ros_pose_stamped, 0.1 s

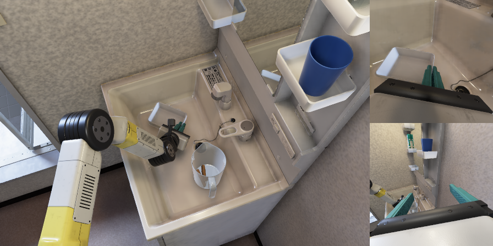R 344 -264 1285, 93 24 -28, 31 -92 24, 110. L 773 208 673, 76 9 -65, 1 -99 -13, 3. Camera 204 -92 1915, 42 21 -88, 42 -91 -1
right_pose: {position: {x: 0.3437, y: -0.2641, z: 1.2848}, orientation: {x: -0.776, y: -0.201, z: -0.598, w: 0.002}}
right_gripper: {position: 0.1100}
left_pose: {position: {x: 0.7731, y: 0.2083, z: 0.6730}, orientation: {x: -0.907, y: 0.021, z: -0.416, w: 0.060}}
left_gripper: {position: 0.0032}

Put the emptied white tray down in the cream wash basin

right_pose: {position: {x: 0.3438, y: -0.2642, z: 1.2848}, orientation: {x: -0.776, y: -0.201, z: -0.598, w: 0.001}}
left_pose: {position: {x: 0.7724, y: 0.2077, z: 0.6692}, orientation: {x: -0.908, y: 0.021, z: -0.415, w: 0.059}}
left_gripper: {position: 0.0000}
